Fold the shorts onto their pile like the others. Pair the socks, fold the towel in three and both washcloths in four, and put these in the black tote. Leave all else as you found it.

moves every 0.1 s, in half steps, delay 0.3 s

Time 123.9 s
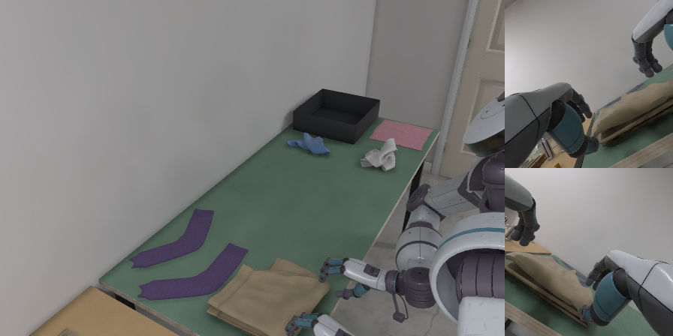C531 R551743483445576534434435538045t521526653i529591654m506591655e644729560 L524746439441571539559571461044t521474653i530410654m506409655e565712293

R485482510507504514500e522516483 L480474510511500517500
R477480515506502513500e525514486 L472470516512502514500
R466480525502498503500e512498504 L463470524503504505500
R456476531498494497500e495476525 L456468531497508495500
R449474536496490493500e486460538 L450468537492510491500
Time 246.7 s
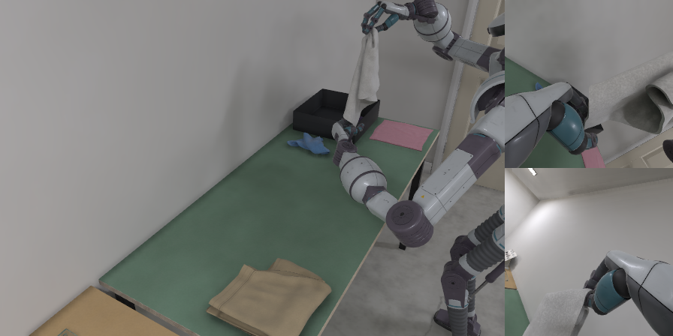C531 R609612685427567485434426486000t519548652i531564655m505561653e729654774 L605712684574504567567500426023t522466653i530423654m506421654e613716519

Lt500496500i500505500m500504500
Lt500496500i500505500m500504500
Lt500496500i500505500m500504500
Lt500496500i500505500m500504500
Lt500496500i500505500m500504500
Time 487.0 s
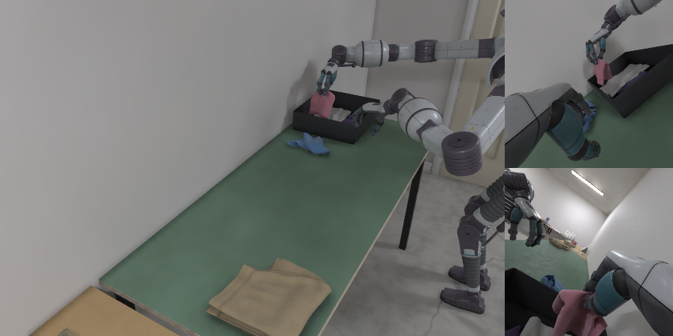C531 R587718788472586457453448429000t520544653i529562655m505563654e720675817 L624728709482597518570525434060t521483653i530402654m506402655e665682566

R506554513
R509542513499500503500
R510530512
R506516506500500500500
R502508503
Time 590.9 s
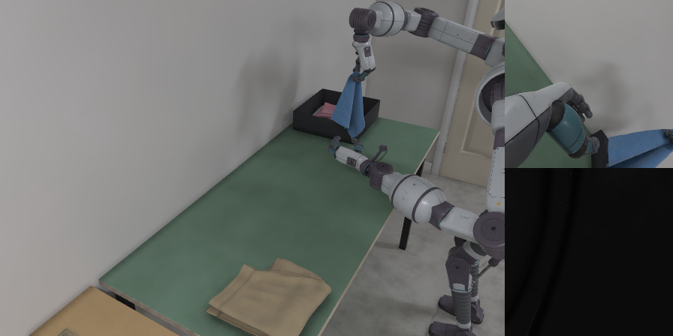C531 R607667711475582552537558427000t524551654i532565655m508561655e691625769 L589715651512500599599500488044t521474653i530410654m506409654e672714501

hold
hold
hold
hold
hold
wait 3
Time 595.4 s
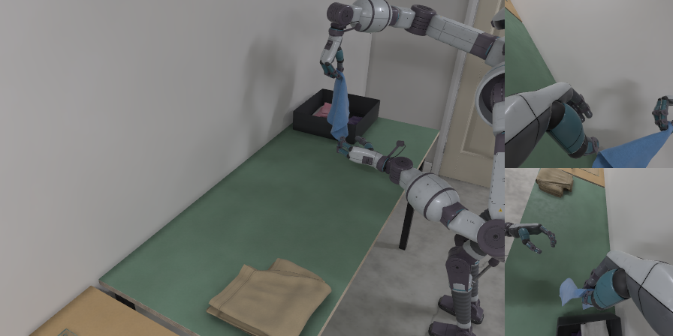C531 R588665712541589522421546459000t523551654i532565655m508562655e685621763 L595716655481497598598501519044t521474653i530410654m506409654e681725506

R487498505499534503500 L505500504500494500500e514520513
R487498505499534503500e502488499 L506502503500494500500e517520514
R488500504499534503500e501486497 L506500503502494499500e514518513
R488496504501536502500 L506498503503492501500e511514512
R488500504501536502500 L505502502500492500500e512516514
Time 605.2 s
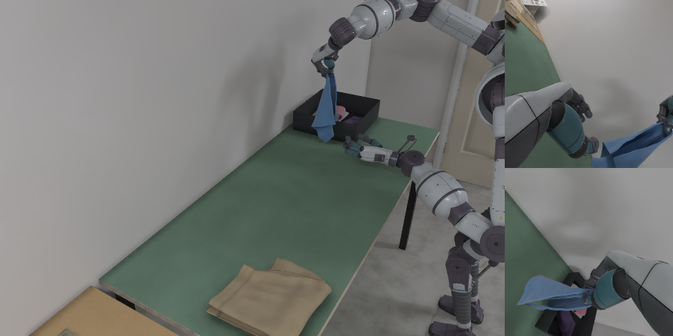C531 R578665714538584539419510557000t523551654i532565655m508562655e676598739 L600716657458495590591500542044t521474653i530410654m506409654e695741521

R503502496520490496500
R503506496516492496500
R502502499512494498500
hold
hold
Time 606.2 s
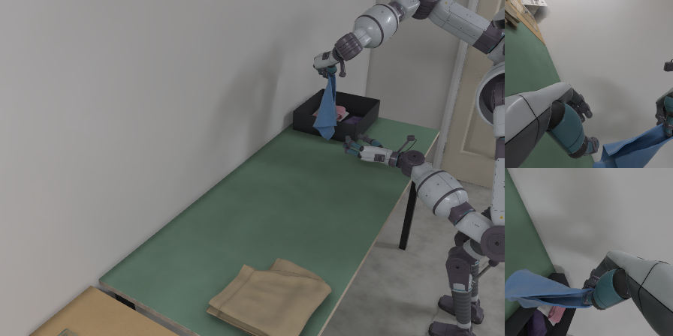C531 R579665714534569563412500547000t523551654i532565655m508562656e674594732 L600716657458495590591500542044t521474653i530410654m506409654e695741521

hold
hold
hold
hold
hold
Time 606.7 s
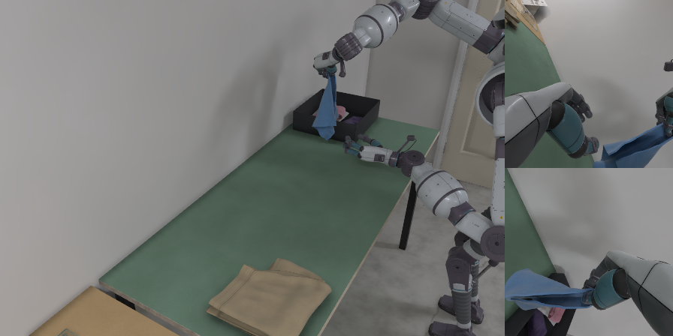C531 R579665714534570563412500548000t523551654i532565655m508562656e673594732 L600716657458495590591500542044t521474653i530410654m506409654e695741521

hold
hold
hold
hold
hold
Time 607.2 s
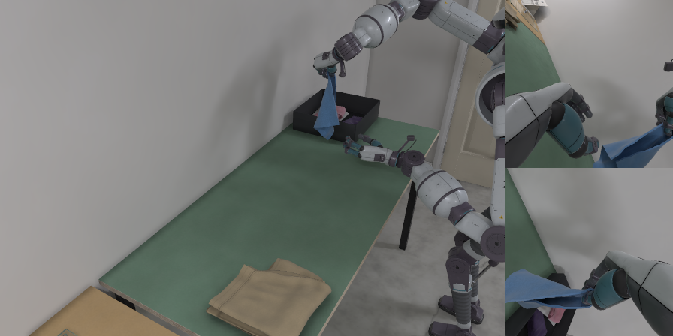C531 R579665714534570563412500548000t523551654i532565655m508562656e673594732 L600716657458495590591500542044t521474653i530410654m506409654e695741521

hold
hold
hold
hold
hold
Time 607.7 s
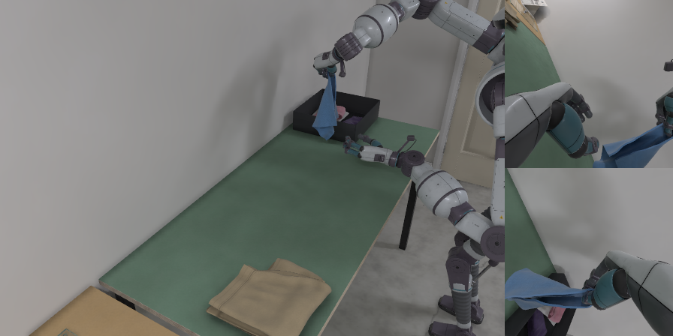C531 R579665714534570563412500548000t523551654i532565655m508562656e673594732 L600716657458495590591500542044t521474653i530410654m506409654e695741521

hold
hold
hold
hold
hold
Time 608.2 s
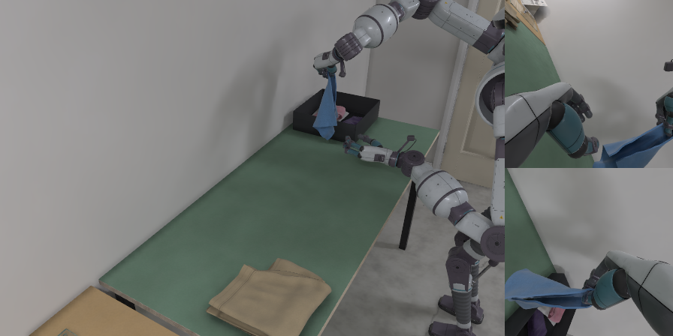C531 R579665714534570563412500548000t523551654i532565655m508562656e673594732 L600716657458495590591500542044t521474653i530410654m506409654e695741521

hold
hold
hold
hold
hold
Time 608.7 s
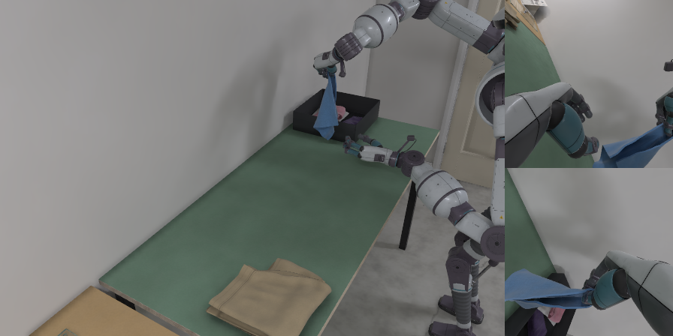C531 R579665714534570563412500548000t523551654i532565655m508562656e673594732 L600716657458495590591500542044t521474653i530410654m506409654e695741521

hold
hold
hold
hold
hold
hold
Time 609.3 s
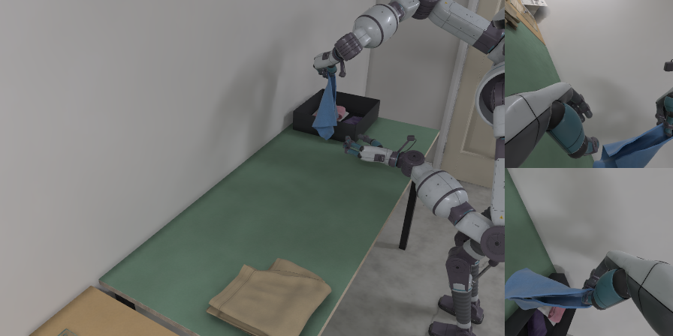C531 R579665714534570563412500548000t523551654i532565655m508562656e673594732 L600716657458495590591500542044t521474653i530410654m506409654e695741521

hold
hold
hold
hold
L500498504499498498500t500498500i500501500m500502500
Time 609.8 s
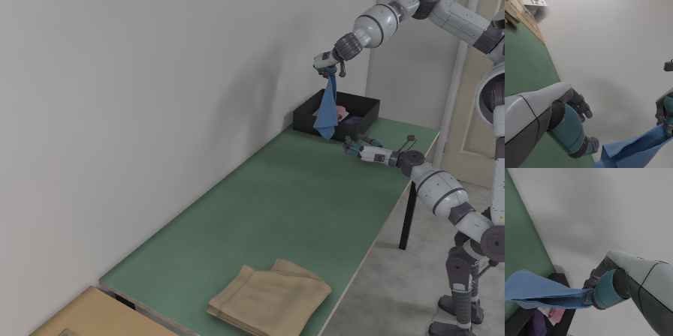C531 R579665714534570563412500548000t523551654i532565655m508562656e673594732 L600716657458495590591500542044t521474653i530410654m506409654e695741521

L500496509496494497500t500496500i500505500m500505500
L499492519494492497500i500504500
L498492526493488495500t500496500i500504500m500505500
L497490531493486495500t500497500i500504500m500505500
L497492536492484493500t500497500
L496492539489484492500t500497500i500504500m500503500
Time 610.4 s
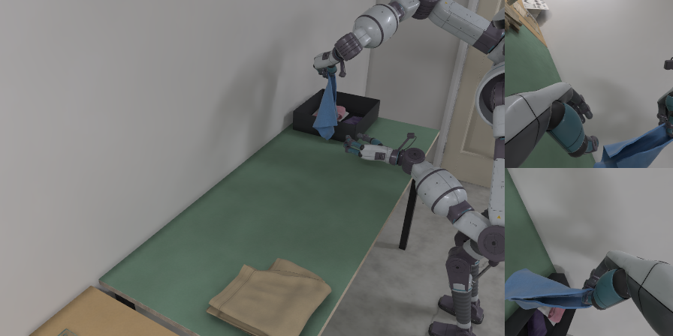C531 R579665714534569563412500548000t523551654i532565655m508562656e673594732 L600716659455498589589500545038t522471653i530413654m506413654e693742523

L493492542489484492500t499500500i500499500m500499500
L492494545489484492500t500494499i500503499m500502499
L493494547490484494500t500499500i500501500m500501500
L492496548490486494500t500499500i500500501m500501500
L491496550492486493500t501492498i500504499m500502499
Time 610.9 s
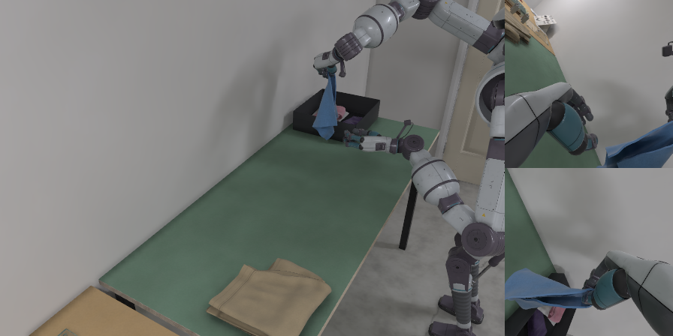C531 R579665714534569563412500548000t523551654i532565655m508562656e673594732 L598714668443507582582499557029t522468653i530418654m506418654e688751540

L488498554493488495500t500500501i500500501m500500501
L487500557493488495500t500497500i500503499m500501500
L488500554493490495500t500494499i500505499m500502500
L488498550494492497500t500502500i500499500m500499500
L490500540496494497500
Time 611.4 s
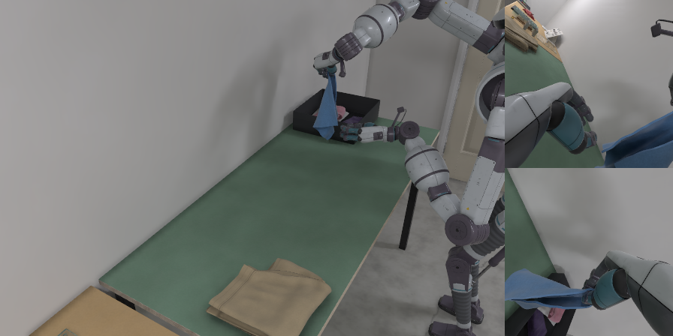C531 R579665714534569563412500548000t523551654i532565655m508562656e673594732 L595714680434516573574499567021t522461652i530421654m506420654e685759564

L491498530496494497500
L497500515
hold
hold
hold
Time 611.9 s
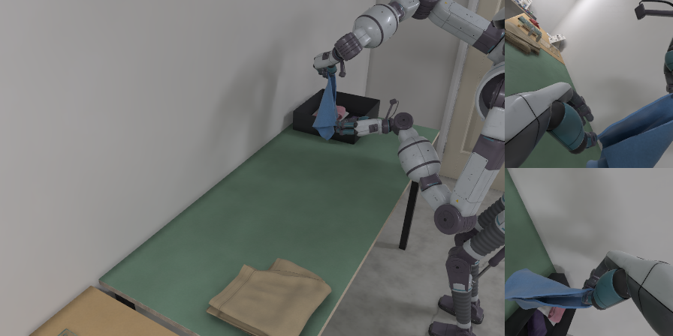C531 R579665714534570563412500548000t523551654i532565655m508562656e673594732 L592714691430522568569500572025t522464653i530419654m506419654e683761582

L500500500
hold
hold
hold
hold
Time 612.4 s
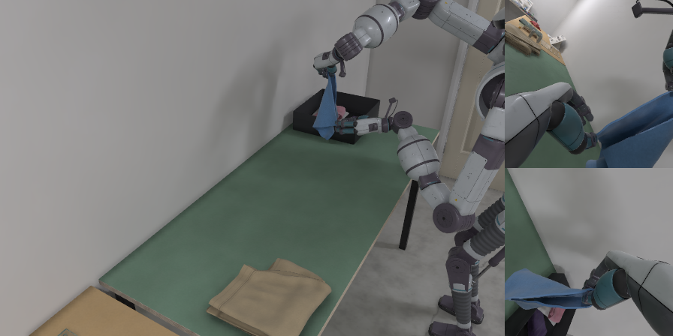C531 R579665714534570563412500548000t523551654i532565655m508562656e673594732 L592714691429522567569501572026t522465653i530419655m506419654e683761584

hold
hold
hold
hold
hold
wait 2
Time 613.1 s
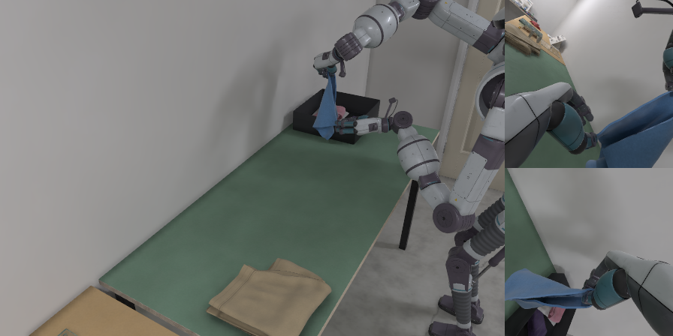C531 R579665714534570563412500548000t523551654i532565655m508562656e673594732 L592714691429522567569501572026t522465653i530419655m506419654e683761584

hold
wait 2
L498502505
L496502509
L495502516
L494504519
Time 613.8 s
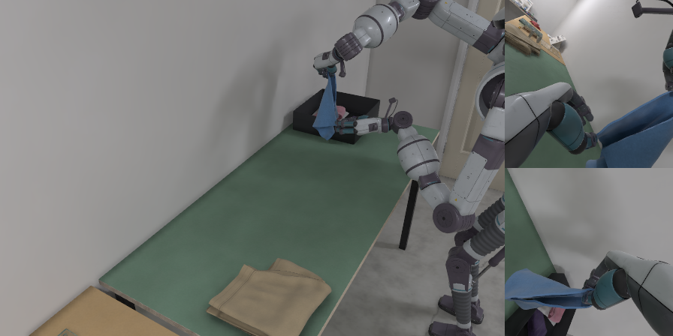C531 R579665714534570563412500548000t523551654i532565655m508562656e673594732 L592714691429522567569501572026t522465653i530419655m506419654e683761584

L491504521e479498511
L485506519e464494506
L480504518e458490502
L479506516e462490500
L479506516e471492505
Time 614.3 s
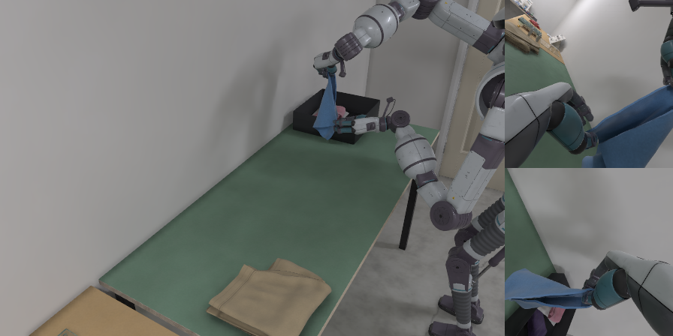C531 R579665714534570563412500548000t523551654i532565655m508562656e673594732 L591715696429522567569501572026t522465653i530419655m506419654e681761587

L481508515e481496508
L480504513
L482504512
L485504510
L489502508
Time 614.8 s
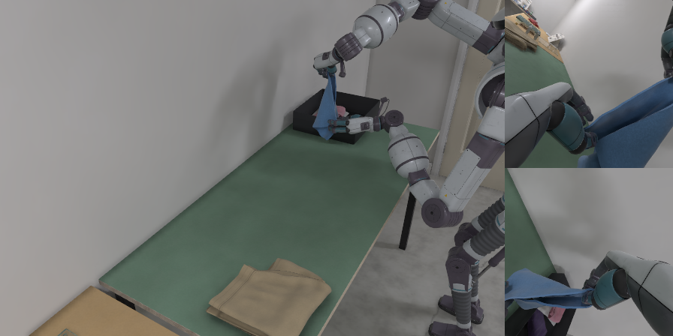C531 R579665714534569563412500548000t523551654i532565655m508562656e673594732 L585716700429522567569501572026t522465653i530419655m506419654e673759588

hold
L498500501
hold
hold
hold
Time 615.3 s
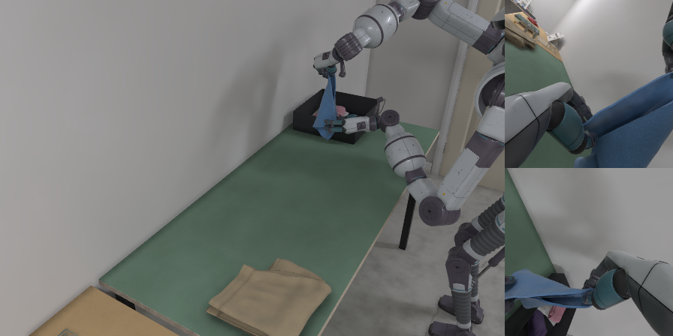C531 R579665714534570563412500548000t523551654i532565655m508562656e673594732 L582717702429522567569501572026t522465653i530419655m506419654e671759590

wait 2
L502498499t500497500i500504500m500504500
L501496497t500496500i500505500m500505500
L503494496i500505500m500505500
L503494496t500497500i500505500m500505500
Lt500497500i500505500m500505500
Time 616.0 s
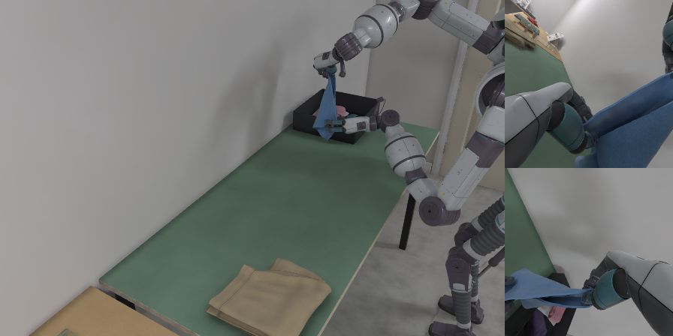C531 R579665714534570563412500548000t523551654i532565655m508562656e673594732 L583717702429522567569501572023t522464653i530421655m506420654e671759590

Lt500497500i500505500m500505500
Lt500497500i500505500m500505500
Lt500497500i500505500m500505500
Lt499497500i500506500m500505500
Lt499497500i500506500m500505500
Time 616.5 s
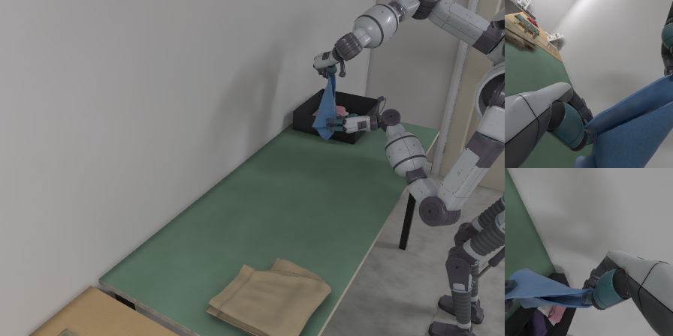C531 R579665714534570563412500548000t523551654i532565655m508562656e673594732 L583716701429522567569501572010t522459653i530428655m506428655e671759590

Lt500496501i500506500m500505500
Lt500496500i500506499m500505500
Lt500494500m500505500
Lt500496499i500504499m500501499
Lt501493498i500506498m500502498
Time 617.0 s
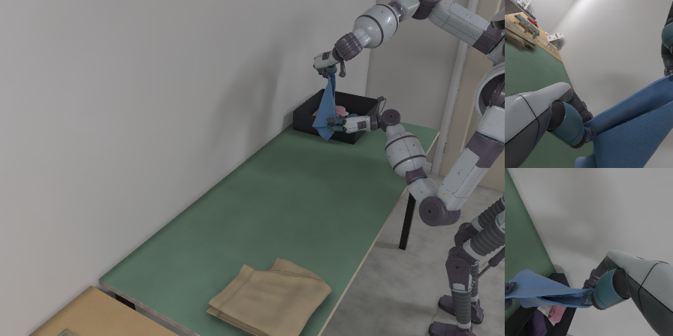C531 R579665714534570563412500548000t523551654i532565655m508562656e673594732 L583716701429522567569501572001t521456654i530435656m506435655e671759590

Lt501492498i499507498
Lt502479493i499516494m501507497
Lt504466487i498524490m501511495
Lt505460482i498527487m501513493
hold
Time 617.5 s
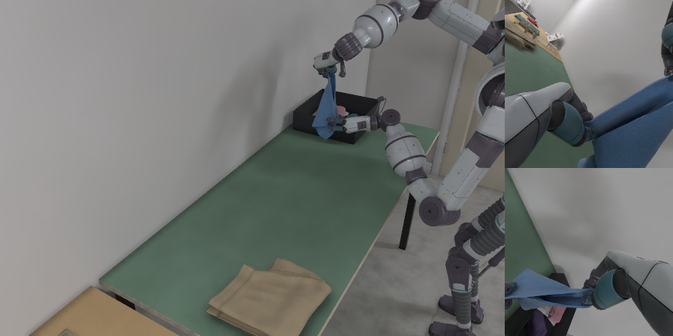C531 R579665714534570563412500548000t523551654i532565655m508562656e673594732 L583716701429522567569501572000t521456654i530436655m506437654e671759590

hold
Lm502511494
hold
hold
hold
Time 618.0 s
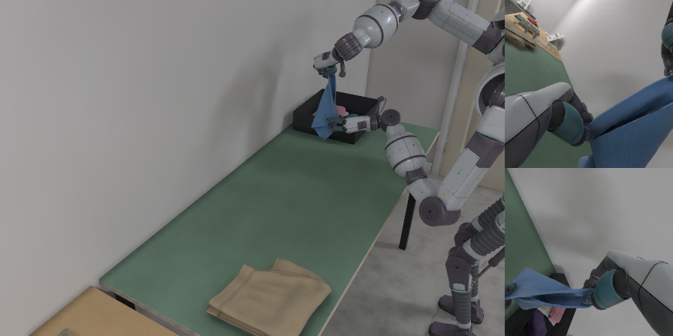C531 R579665714534570563412500548000t523551654i532565655m508562656e673594732 L583716701429522567569501572000t520454654i530437655m504439654e671759590

hold
hold
hold
hold
hold
hold
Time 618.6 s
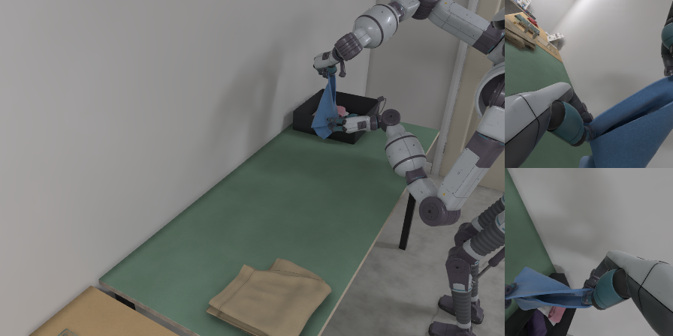C531 R579665714534570563412500548000t523551654i532565655m508562656e673594732 L583716701429522567569501572000t519454654i530437655m504439654e671759590

R504500500497498504500 L498498492496504502500
R509500500495496507500 L496498484491508505500
R514502501493494513500 L495494473486512508500
R516504500491494516500e530490538 L496492468482516512500
R521506500488492520500e536490546 L492488459478518514500
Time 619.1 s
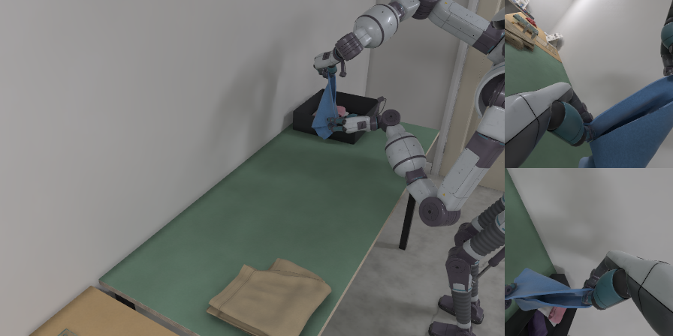C531 R579665714533571563412499547000t523551654i532565655m508562656e674594733 L583716700430523568570502571000t519454654i530437655m504439654e671759589

R521506500487490523500 L488488457475520513500
R522512499488490525500 L485486456474522514500
R521510500488490525500 L482482458475522516500
R520512498486490524500 L479480457475522516500
R519516497486490524500 L476478456474522514500
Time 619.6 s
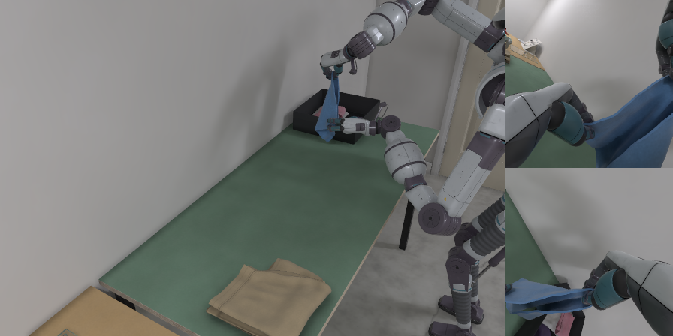C531 R583667714516580558409489541000t523551654i532565655m508562656e681592743 L581714691438529573578522558000t520453653i530437655m504439654e663753570

R519520497486490524500 L474474455474522514500
R519524497487490523500e534518545 L474470455474522514500
R517524498487490523500e532520542 L474470455474522514500
R517524498487490523500e533524544 L474468457474522514500
R517528498486490524500e530536547 L476470460474522514500
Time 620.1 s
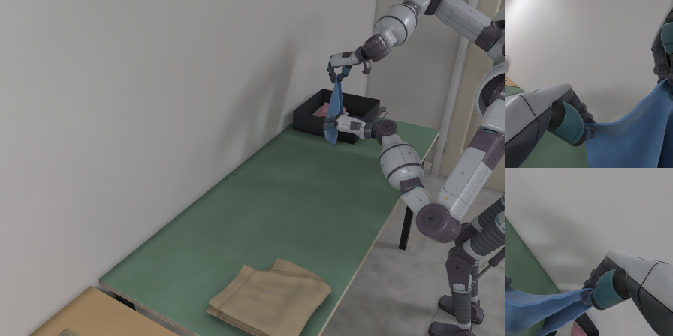C531 R587671712494587548410474535000t523551654i532565655m508562656e691595756 L575708681447538576583543536000t520453653i530437655m504439654e649738545

R515526499486490525500e531538545 L477466465475522516500
R515528499486490525500 L479474470474522514500
R512528498487490523500 L482478476474522514500
R510526497489490522500 L486478483475522513500e462380450
R508524498489490522500 L487480484477520512500e458366457
